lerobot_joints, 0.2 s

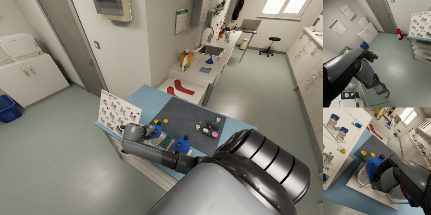R joints 6 13 -32 96 -22 -104 103, 484 -228 167, 0 -1 -100, 27 -96 1, 21, tips 16 28 124, 25 66 125, 6 64 125, -14 43 56. L joints -24 71 65 127 90 -97 16, 372 482 601, 0 0 -100, -100 0 0, 96, tips 17 13 122, 29 -106 123, 6 -107 125, -18 -107 121. Torso joints 928. Base. Head -38 45. Camera 115 -49 825, 56 -44 -71, -62 -79 0
{"right_j1.pos": 5.7, "right_j2.pos": 13.4, "right_j3.pos": -31.6, "right_j4.pos": 96.4, "right_j5.pos": -22.1, "right_j6.pos": -104.3, "right_j7.pos": 102.5, "right_grip.pos": 22, "right_thumb_x.pos": 16.3, "right_thumb_y.pos": 27.9, "right_thumb_z.pos": 123.9, "right_index_x.pos": 25.3, "right_index_y.pos": 66.4, "right_index_z.pos": 125.2, "right_middle_x.pos": 5.6, "right_middle_y.pos": 64.5, "right_middle_z.pos": 124.8, "right_ring_x.pos": -13.5, "right_ring_y.pos": 42.7, "right_ring_z.pos": 56.5, "left_j1.pos": -24.2, "left_j2.pos": 70.9, "left_j3.pos": 65.3, "left_j4.pos": 127.2, "left_j5.pos": 89.9, "left_j6.pos": -97.1, "left_j7.pos": 15.8, "left_grip.pos": 100, "left_thumb_x.pos": 16.9, "left_thumb_y.pos": 12.7, "left_thumb_z.pos": 121.9, "left_index_x.pos": 29.1, "left_index_y.pos": -106.0, "left_index_z.pos": 123.5, "left_middle_x.pos": 5.6, "left_middle_y.pos": -106.9, "left_middle_z.pos": 124.6, "left_ring_x.pos": -18.0, "left_ring_y.pos": -107.0, "left_ring_z.pos": 121.0, "t1.pos": 927.7, "forward.pos": 0.0, "left.pos": 0.0, "turn_left.pos": 0.0, "pan.pos": -38.1, "tilt.pos": 45.0}

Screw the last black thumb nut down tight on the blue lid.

{"right_j1.pos": 1.8, "right_j2.pos": 23.1, "right_j3.pos": -35.2, "right_j4.pos": 104.7, "right_j5.pos": -17.3, "right_j6.pos": -92.5, "right_j7.pos": 89.2, "right_grip.pos": 25, "right_thumb_x.pos": 16.3, "right_thumb_y.pos": 25.9, "right_thumb_z.pos": 122.9, "right_index_x.pos": 25.3, "right_index_y.pos": 68.4, "right_index_z.pos": 124.2, "right_middle_x.pos": 5.6, "right_middle_y.pos": 66.0, "right_middle_z.pos": 124.7, "right_ring_x.pos": -13.4, "right_ring_y.pos": 42.8, "right_ring_z.pos": 56.4, "left_j1.pos": -24.2, "left_j2.pos": 70.9, "left_j3.pos": 65.4, "left_j4.pos": 127.4, "left_j5.pos": 89.9, "left_j6.pos": -97.2, "left_j7.pos": 16.0, "left_grip.pos": 100, "left_thumb_x.pos": 16.9, "left_thumb_y.pos": 12.7, "left_thumb_z.pos": 121.9, "left_index_x.pos": 29.1, "left_index_y.pos": -106.0, "left_index_z.pos": 123.5, "left_middle_x.pos": 5.6, "left_middle_y.pos": -106.9, "left_middle_z.pos": 124.6, "left_ring_x.pos": -18.0, "left_ring_y.pos": -107.0, "left_ring_z.pos": 121.0, "t1.pos": 928.0, "forward.pos": -0.1, "left.pos": 0.0, "turn_left.pos": 0.0, "pan.pos": -38.0, "tilt.pos": 45.0}
